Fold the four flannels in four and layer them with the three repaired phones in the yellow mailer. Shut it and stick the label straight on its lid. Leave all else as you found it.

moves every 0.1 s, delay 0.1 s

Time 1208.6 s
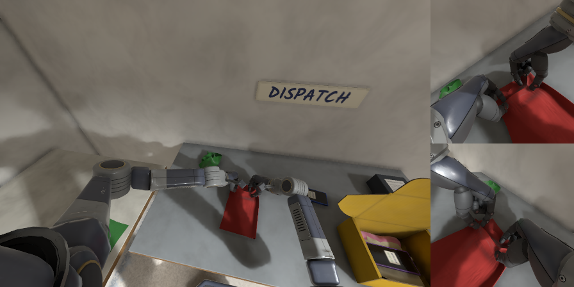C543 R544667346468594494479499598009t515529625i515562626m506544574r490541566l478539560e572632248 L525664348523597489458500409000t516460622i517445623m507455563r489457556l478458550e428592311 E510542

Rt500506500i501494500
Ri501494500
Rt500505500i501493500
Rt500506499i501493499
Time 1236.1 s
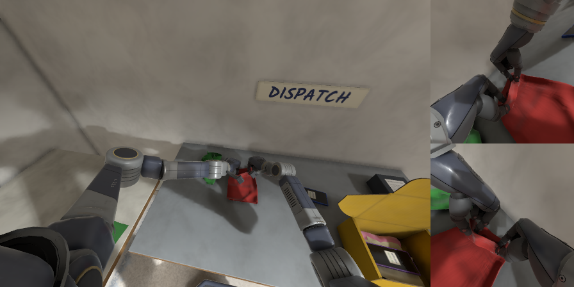C543 R546663373483597515472481594000t515537625i516553626m506545562r490543556l478542551e577624265 L527663369518598511445519419000t517465624i517449625m507455563r490458556l478458551e437584316 E510542

R500504496493500501500 L498505495493500502500
R500503496493500501500 L498504496494500501500
R500501497495500501500 L498503496495500501500
R500502497496500501500 L498502496496500501500
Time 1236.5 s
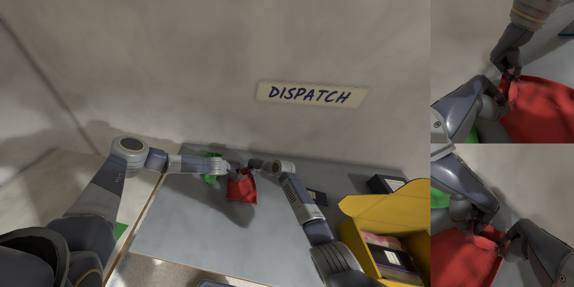C543 R545665371482598504472491595000t515538625i516553626m506545562r490543556l478542551e577622268 L527666367516599501444510417000t517466624i517449625m507455563r490458556l478458551e442577319 E510542

hold
L498502498
hold
hold
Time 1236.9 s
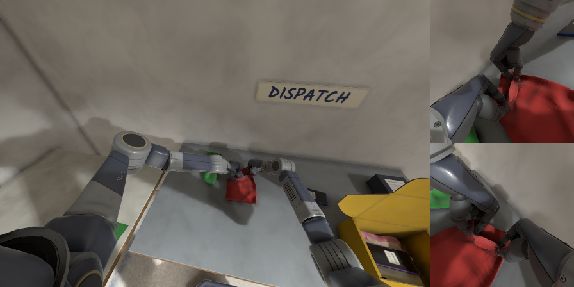C543 R545666370481598501472493596000t515538625i516553626m506545562r490543556l478542551e577621269 L527666366516599498444507417000t517466624i517449625m507455563r490458556l478458551e443574320 E510542

hold
R501500500t501511496i502489496m500500501 L498502498499500501500t499492497i502509497m500500501
R501501500499501500500t500501498i500501499m500499505r500500503l501498502 L498502499t498500499i500497500m500501505r500502502l500500502
R501501501498501500500t500489499i499514500m500498508r500496506l500499504 L499502500498500501500t498509500i499485500m499499507r500502505l501503505
R501500502497500500500t499485500i498519500m500500506r500497509l501498505 L499502500497500501500t498512500i498479500m499501509r500502509l501502504
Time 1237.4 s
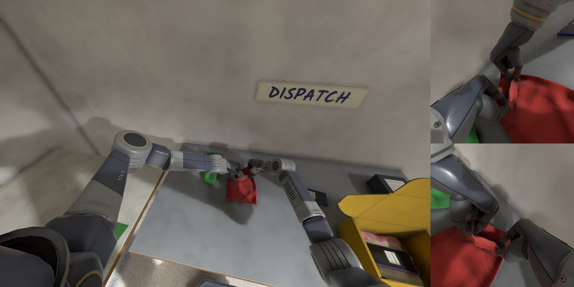C543 R545666371480598501472494596000t516537625i517553626m506545564r490543557l478541551e577621269 L527666366515599497444506417000t517466624i517448626m507455564r490458556l478458551e444574320 E510542

R500500502497500500500t499483500i499520499m500500503l500499504 L500501501497500500500t498512500i498480499m500501508l500501503e503502500
R499500502497500501500t499491500i499515499m500500502l500500502 L500500503497500500500t499507500i498484499m500502505l500500502e501506499
R500499503498500501500i500504500m500500502r500500502l500500502 L500500503i499490498m500500502r500500502e504504500
R500498504498500500500t500499500i500499500m500500504r500500501 L501499503498500500500t499503500i499494499l500500502
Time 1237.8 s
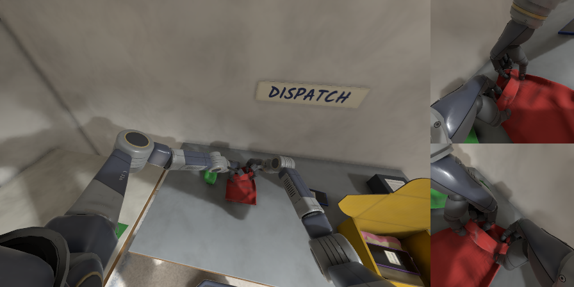C543 R546666372480598496472498596022t515522624i515575625m506544571r490540565l478540557e577618273 L526667367514599492445501417021t516477624i515426625m506457574r490460565l478460557e446574320 E510542

R500499505498500500500t500501500i500496500 L501499504t499498500i500497500l501501503
R501499507t500506500i500499500l501500502 L502499506499500500500t500492499i501505501m500500499r500500499l501500502
R501499507t501510499i501495500m500500498r500501498l501500500 L502499506t500487498i501511500m500500497r500500497l501500498
R501498506500500500500t501512498i501493499m500500497r500500497l501500497 L501499506i501511500
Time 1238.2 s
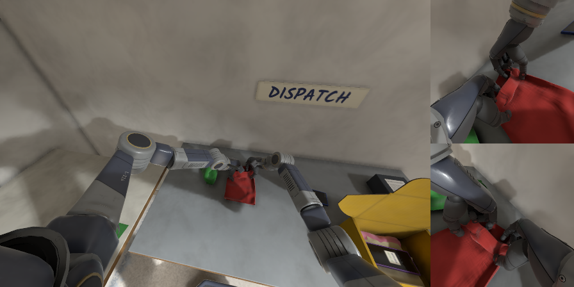C543 R546666374480598494472501596019t515524624i515573625m506544574r490540566l479539559e577615276 L527666370514598489445499417019t515475624i515424624m506456574r490460565l479461559e447575320 E510542

R500498503t501510498i501492499m500500497l501500497 L501498504500500500500m500500497r500500497
R500495502500500500500t500505499i500496499m500500497r500500497 L501495502t500496500i500505500m500500497r500500497l500500498
R500490500t499500500i499500500m500500497r500500497l500500498 L500489501t500499501i500502500m500500497r500500497l500500498
R500485499501500500500t499498501m500500497 L499484501501500500500t500500501i500500501m500500497r500500497l500500498
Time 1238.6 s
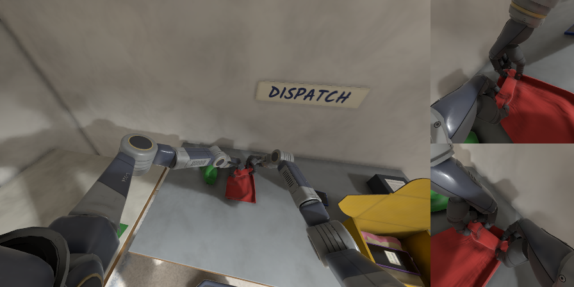C543 R546665376480598493472501596005t516534622i516565624m506544570r490540563l479539556e576614278 L527666372514598489444499417006t515466622i516433624m506456570r490460562l479460556e447576320 E510542

R501484495501501500500i499503501r500501498l500501499 L499483498501499499500m500500497r500499498l500499498e497486502
R501484490t500489502i500505501m500500506r500501504l500500505 L498484493501498499500m500500499r499498500l500499499
R500484481500502501500i500505501 L496484487500497500500t499512501i499496500m500500503r500500504l500501503
R501484473500503501500l500499504 L494485481500497500500r500501504l500501503
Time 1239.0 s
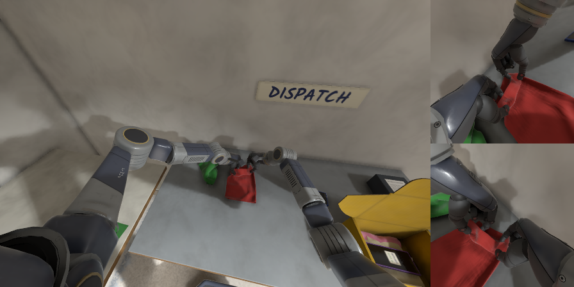C543 R547658374479598495473500596013t515528624i515569625m506543571r490541563l479540557e579617274 L527658371515598491446500416007t515466623i516433625m506456567r490459560l479460554e445567321 E510542

R500488468r500500502 L493487478500497499500t500510501r500502504e486487499
R499491467500502501500 L493491476499497499500m500500502r500500502l500500502e481498497
R498496469499502501500 L493495476499496499500m500500502r500500502l501501502
R498499471499502500500 L494499476500496500500m500500502l500500502
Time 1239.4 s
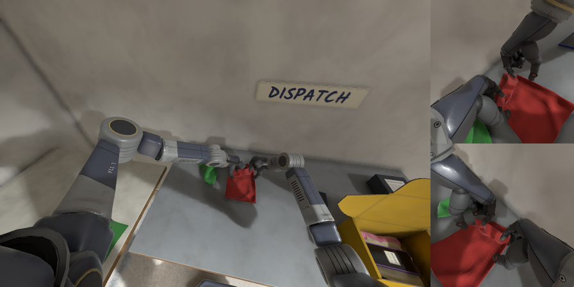C543 R547654362478597496477499597020t515523625i515572625m506543574r490541566l479539559e579623265 L524654363516598491450500414020t515477624i515429625m506456570r490461564l478461557e439564320 E510542

R497500472500502500500 L495501476500496500500m500500502r500499501l500500502
R497500472500502500500 L496501476499497500500m500500502r500499501
R497500475499502500500e496510481 L496501478500497500500m500500502e493505498
R497501478 L496501480500497500500
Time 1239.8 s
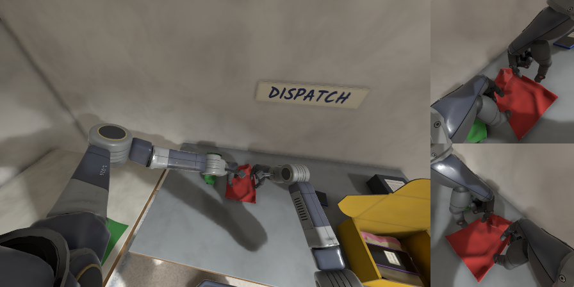C543 R546654350478597496480499598020t515522625i515572625m506544574r490541566l479539559e577629253 L522654353517598491455500411020t515478624i515429625m506457573r490460566l478461559e433568319 E510542

R498501483500501500500 L497501484
R498501488500501500500 L498501489500499500500
L499500494
R499500498
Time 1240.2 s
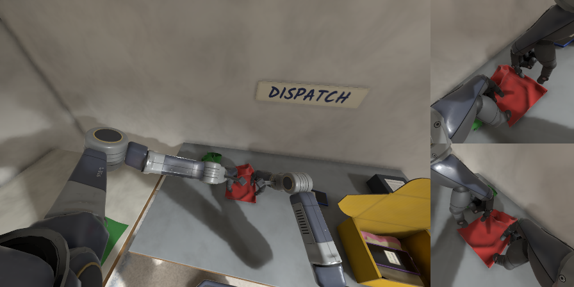C543 R545654342477597496483500598020t515522625i515572625m506544574r490541566l479539559e574632247 L521654346517598492458500409020t515478624i515429625m506457574r490460566l478461560e430570318 E510542

L500500499
hold
R500500499
R499503499 L500503499
R498507500500500501500 L500507500499500500500
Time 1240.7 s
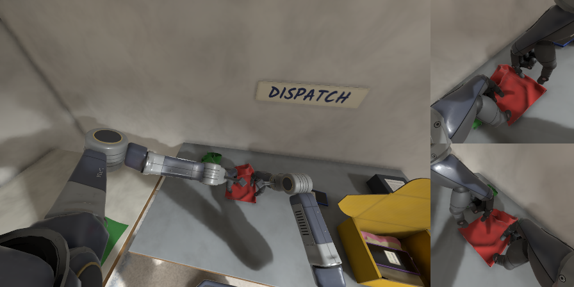C543 R545654342477597496482500598020t515522625i515572625m506544574r490541566l479539559e574632247 L521654346517598492458500409020t515478624i515429625m506457574r490460566l478461560e430570318 E510542

R498510501499501501500 L501511501
R498512501499501502500 L501512501499500499500
R498514500 L500513501499500499500
R498513500500501501500 L499513501498499500500
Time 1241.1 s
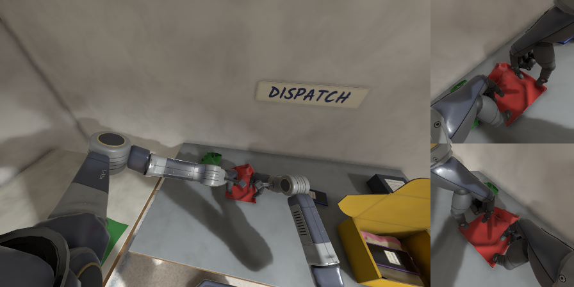C543 R544659343476597495483501599020t515522625i515572625m506544574r490541566l479539559e573632246 L522659347518598491458499409020t515478624i515429625m506457574r490460566l478461560e431573318 E510542

R499513500500501501500 L500513500e507505501
R499513500 L500513500
R500511500499500500500 L501511500
R500508500 L500508500
